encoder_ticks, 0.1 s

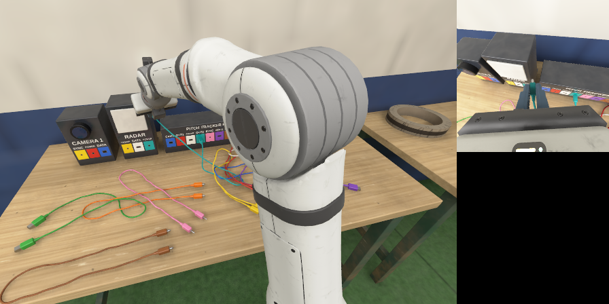R joints -23 11 96 -9 26 11, 656 241 211, 69 23 -68, 31 -95 0, 12. Torso joints 335. Base. Head -12 38. Camera 8 133 530, 77 -16 -61, -20 -98 0
1784,2179,3142,1951,2341,2177,12,335,0,0,2048,1916,2477

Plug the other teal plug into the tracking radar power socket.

1726,2227,3174,1674,2317,2541,0,335,0,0,2048,1917,2478
